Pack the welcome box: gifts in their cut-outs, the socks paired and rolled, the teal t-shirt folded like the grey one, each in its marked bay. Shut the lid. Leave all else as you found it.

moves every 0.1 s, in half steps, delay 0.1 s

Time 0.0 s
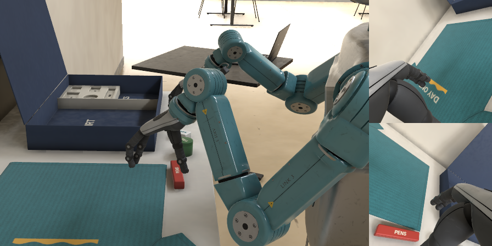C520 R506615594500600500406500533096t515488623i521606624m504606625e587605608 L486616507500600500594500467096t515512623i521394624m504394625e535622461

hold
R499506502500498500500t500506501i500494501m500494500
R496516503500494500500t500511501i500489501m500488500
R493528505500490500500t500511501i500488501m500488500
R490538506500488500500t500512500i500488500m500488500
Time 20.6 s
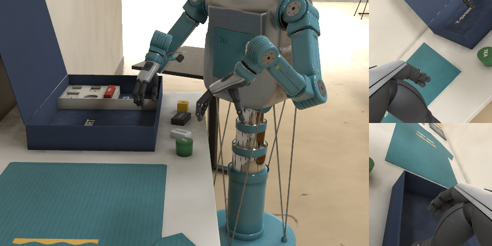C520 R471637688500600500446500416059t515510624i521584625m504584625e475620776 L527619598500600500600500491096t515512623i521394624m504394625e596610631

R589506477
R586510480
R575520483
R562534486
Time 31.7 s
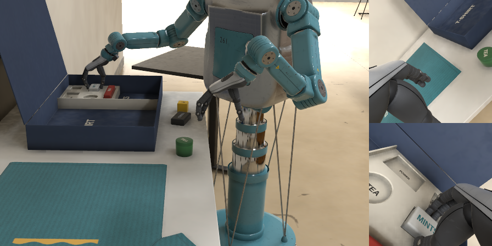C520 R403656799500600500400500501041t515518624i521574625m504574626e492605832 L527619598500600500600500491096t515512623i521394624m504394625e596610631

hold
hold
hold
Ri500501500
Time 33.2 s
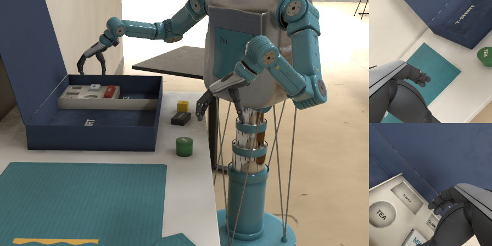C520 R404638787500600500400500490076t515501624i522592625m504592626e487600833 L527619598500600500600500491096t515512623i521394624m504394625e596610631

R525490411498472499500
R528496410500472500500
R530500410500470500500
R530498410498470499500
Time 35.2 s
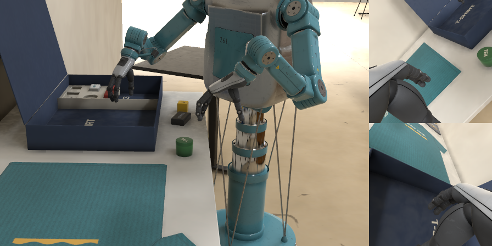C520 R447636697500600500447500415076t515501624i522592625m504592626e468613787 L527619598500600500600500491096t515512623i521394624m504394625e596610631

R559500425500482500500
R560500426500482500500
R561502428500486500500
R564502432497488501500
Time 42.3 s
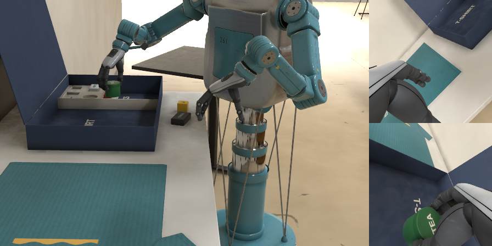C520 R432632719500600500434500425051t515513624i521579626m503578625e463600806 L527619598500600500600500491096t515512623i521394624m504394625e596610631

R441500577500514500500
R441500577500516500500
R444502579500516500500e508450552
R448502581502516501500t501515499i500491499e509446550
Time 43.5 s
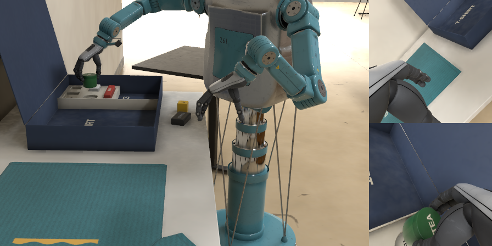C520 R403638767500600500414500450051t514513624i521578626m504578625e468567833 L527619598500600500600500491096t515512623i521394624m504394625e596610631

R499532520
R502518510
R501506503
hold
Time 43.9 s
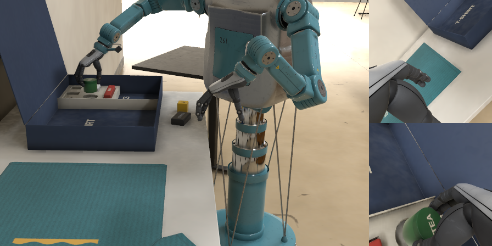C520 R403644772500600500413500451051t514513624i521578626m504578625e468567833 L527619598500600500600500491096t515512623i521394624m504394625e596610631

hold
R500504500
R500510500
R500516500
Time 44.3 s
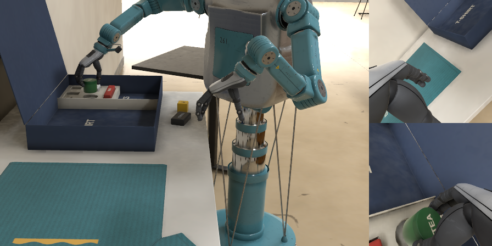C520 R403645772500600500413500451051t514513624i521578626m504578625e469568833 L527619598500600500600500491096t515512623i521394624m504394625e596610631

R500518500
R500520500
R500520500
R500520500t503514498
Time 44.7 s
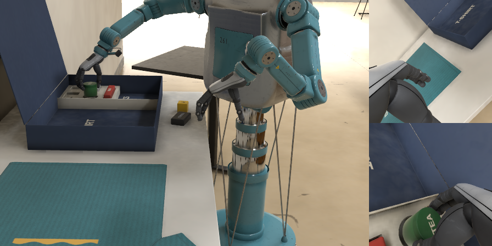C520 R403649772500600500413500451051t514513624i521578626m504578625e469573833 L527619598500600500600500491096t515512623i521394624m504394625e596610631

R501518498
R501512498
R500508500
R500504500
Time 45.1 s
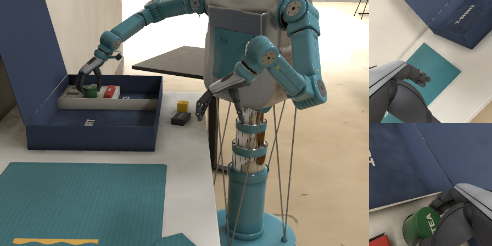C520 R403652771500600500413500451051t516513624i521579626m504578625e470577832 L527619598500600500600500491096t515512623i521394624m504394625e596610631

R500502500t500514498
hold
hold
Rt500511499i499493499m500496499
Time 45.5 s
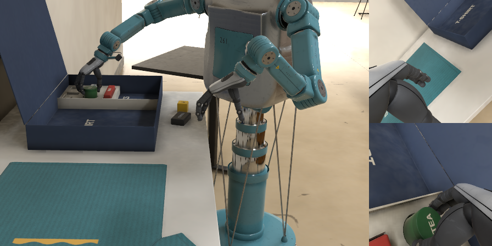C520 R403653771500600501413500451051t515513624i521579626m504578625e470578832 L527619598500600500600500491096t515512623i521394624m504394625e596610631

Rt500504500i500498500m500499500
Rt500499500i500501500m500501500
Rt500499500i500501500m500501500
Rt500498500i500502500m500502500
Rt500498500i500502500m500503500
Rt500495500i500506500m500507500
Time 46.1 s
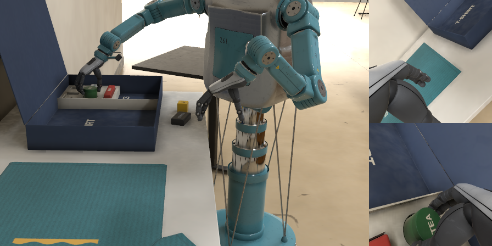C520 R403653771500600500413500451055t515510624i521581626m504580626e470578832 L527619598500600500600500491096t515512623i521394624m504394625e596610631

Rt500494500i500507500m500508500
Rt500496500
hold
hold
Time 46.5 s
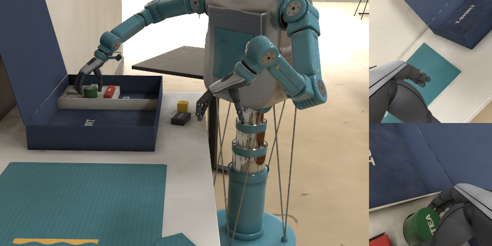C520 R403653771500600500413500451068t515505624i521588626m504588626e470578832 L527619598500600500600500491096t515512623i521394624m504394625e596610631

hold
R500488500 L491500513500508500500
R500474500 L479500530500516500500
R499460502 L466500547500524500500
R500450500498500499500 L457500559500530500500e476496498
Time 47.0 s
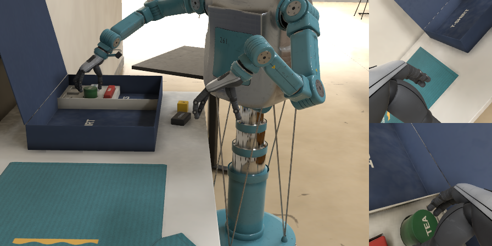C520 R403649772500600501413500451068t515505624i521588626m504588626e470575833 L524619602500600500599500484096t515512623i521394624m504394625e595610631

R500442500 L453500563500534500500e476488494
R501442498 L454500564500534500500e470490497
R504448497 L457502568500534500500
R507456495500498500500 L462504571500536500500e470498502
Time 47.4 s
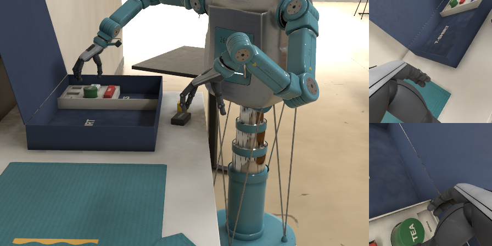C520 R403637771500600500413500451068t515505624i521588626m504588626e467558832 L514619616500600499592500460096t515512623i521394624m504394625e589609630

R511464492500496500500 L470506573502536501500e481494497
R515474490500494500500 L477510576503534499500
R521482486500492500500 L483514579500534500500
R522486485500492500500 L486516581500534500500e483506511
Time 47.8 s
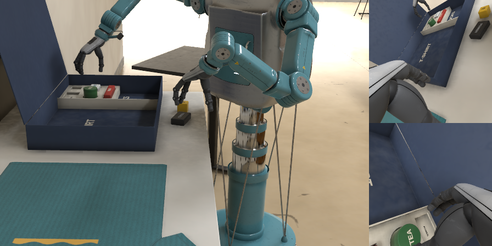C520 R405631770500600500414500449068t515505624i521588626m504588626e466546830 L509621630500600500580500440096t515512623i521394624m504394625e584608631

R523488483500492500500 L488516582502534501500e486500504
R524488481501492498500 L489514580502534501500
R525488484501490498500 L489516580502534501500
R525490484500490500500 L488516582500536500500
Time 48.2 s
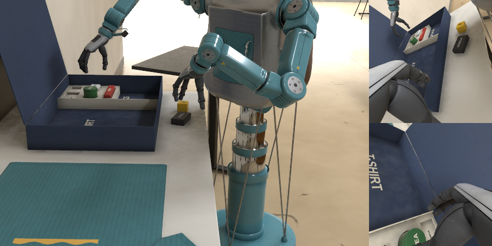C520 R410628766500600500418500443068t515505624i521588626m504588626e467542830 L506624649500600500560500420096t515512623i521394624m504394625e580609633

R523490483498492499500 L488516582500536500500
R523488483498492499500 L488514582500534500500e465500518
R524488481500492500500 L488514582500534500500e467492512
R524488481500492500500 L488516582502534501500e462496516
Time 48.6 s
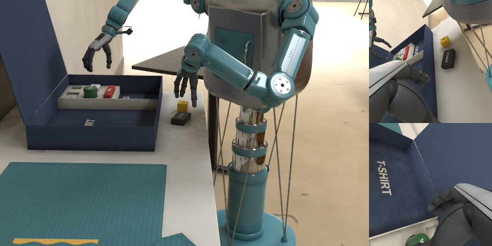C520 R415625762500600500422500437068t515505624i521588626m504588626e468539829 L503628667500600499537499407096t515512623i521394624m504394625e572611637

R523488483500490500500 L489516580503534499500e458502527
R523488483500490500500 L488516582501534498500e455496526
R523488483500492500500 L488514582500534500500e455482517
R523488483500492500500 L488514582500534500500e454474509
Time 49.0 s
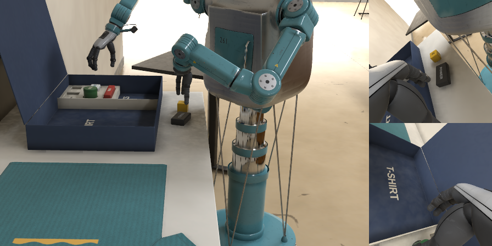C520 R420623758500600500426500432068t515505624i521588626m504588626e468537829 L500631685501600500512500401096t515512623i521394624m504394625e563610642

R523488483500492500500 L489514580502534501500e450468512
R525490484498492499500 L489518580502534501500e450478525
R525490484498490499500 L491526579502530501500e457494543
R526492482500490500500 L494534579500526500500
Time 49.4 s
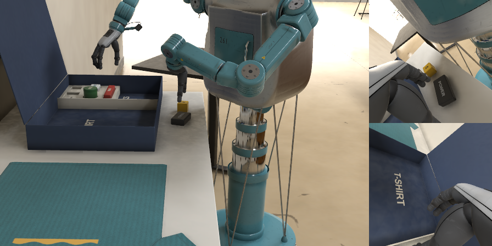C520 R425620755500600500430500428068t515505624i521588626m504588626e469535829 L498635702500600500487500401096t515512623i521394624m504394625e553604646

R527492480500492500500 L497544573500520500500
R528494481501492498500 L502554569502514501500e478502536
R526494482500492500500 L504556564502510501500e481490519
R522496485500494500500 L504550552499508502500e479486514
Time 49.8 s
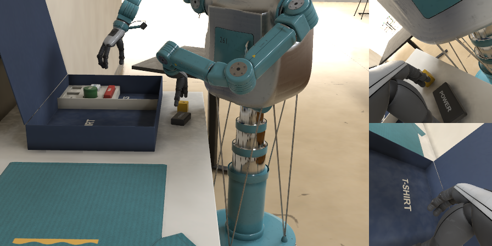C520 R431619751500600500435500424068t515505624i521588626m504588626e469534828 L498645718500600500473500404096t515512623i521394624m504394625e546605656

R517498489 L503538538499506502500e483488511
R511498492500498500500 L503526529e486488509
R507498495 L501514514e494492503
Le497498501
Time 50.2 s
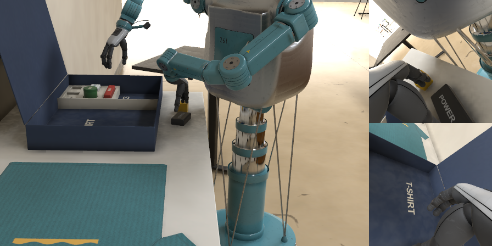C520 R434618748500600500437500422068t515505624i521588626m504588626e469535828 L498653725500600499470499405096t515512623i521394624m504394625e542602658

hold
hold
L500508500
L500518500
L500530500
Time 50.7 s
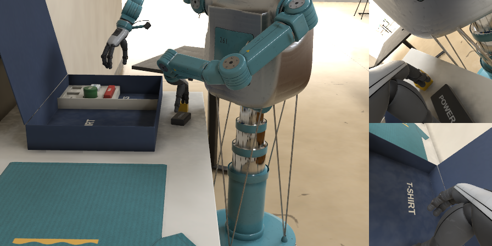C520 R435618748500600500437500422068t515505624i521588626m504588626e469535828 L498653725500600500470500405096t515512623i521394624m504394625e542602659

L500536500
L502536501
L503532499
L501524498
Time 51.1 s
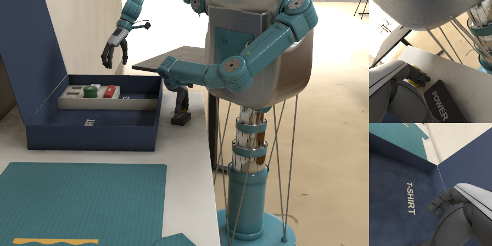C520 R435618748500600500437500422068t515505624i521588626m504588626e469535828 L499660726500600500470500405096t515512623i521394624m504394625e543605661

L500516500
L500508500
L500504500
hold
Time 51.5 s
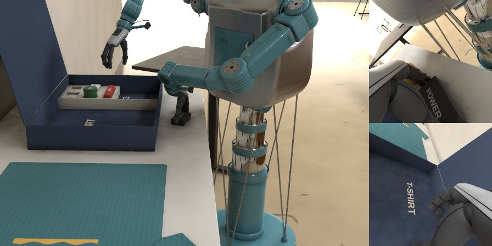C520 R435618748500600500437500422068t515505624i521588626m504588626e469535828 L499664726500600500470500405096t515512623i521394624m504394625e544606662

hold
Lt500498501i500502501m500503500
Lt500492501i500508501m500508500
Lt500489501i500511501m500512500
Lt500497501i500506501m500512500
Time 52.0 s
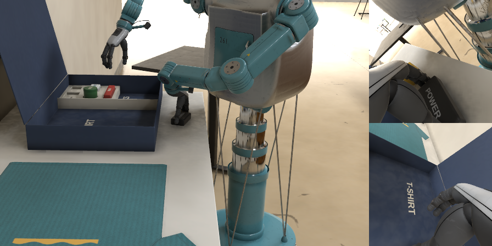C520 R435618748500600500437500422068t515505624i521588626m504588626e469535828 L499664725500600500470500405096t515510624i521397625m504397625e544606662

Lt500495501i500502500m500501500
Lt500485503i500505502m500500501
Lt500476503i500509502m500502500
Lt500477502i499513502m500506500
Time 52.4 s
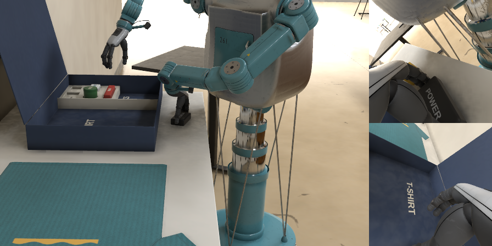C520 R435618748500600500437500422068t515505624i521588626m504588626e469535828 L499664725500600500470500405093t515508624i521400625m504400625e544606662

Lt500480502m500508500
Li499515502
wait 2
L499480497
L499456493
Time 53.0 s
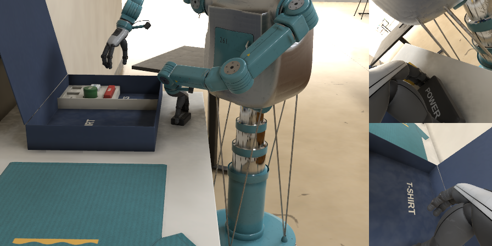C520 R435618748500600500437500422068t515505624i521588626m504588626e469535828 L499664725500600500470500405091t515506624i521400625m504400625e544606662

L500434484500498500500e489464465
L500420475500496500500e488450450
L501422460501490498500e502456442
L504432446501482498500e519470440
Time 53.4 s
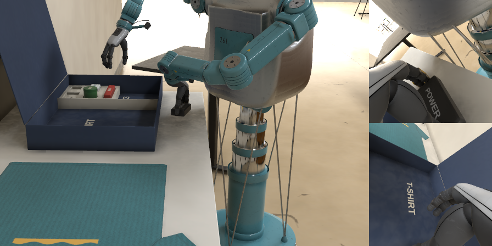C520 R435618748500600500437500422068t515505624i521588626m504588626e469535828 L499652722499600500472499404091t515506624i521400625m504400625e542600655

L504444429500476500500e533476434
L504452420500472500500
L505458414500468500500
L505462414501468498500e555492443
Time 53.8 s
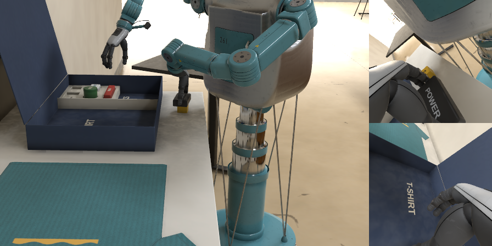C520 R435618748500600500437500422068t515505624i521588626m504588626e469535828 L499639708500600500488500401091t515506624i521400625m504400625e549594641

L510468414501468498500
L514476415500468500500
L519484415498466499500
L522490417498466499500
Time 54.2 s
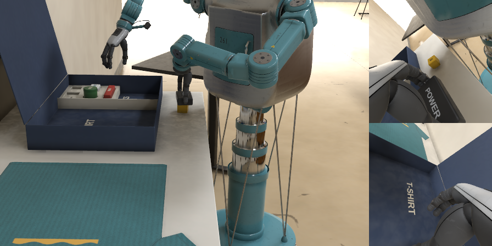C520 R434618748500600500437500422068t515505624i521588626m504588626e469535828 L501632690500600500512500401091t515506624i521400625m504400625e562592629

L524494417500466500500
L524496417500466500500
L524496417500466500500
L527496417500466500500
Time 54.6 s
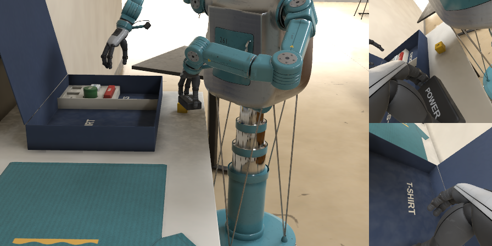C520 R435618748500600500437500422068t515505624i521588626m504588626e469535828 L506631672500600500537500407091t515506624i521400625m504400625e577590621

L527496417500466500500
L524496417500464500500
L524496417500466500500
L527496417500466500500e560474489
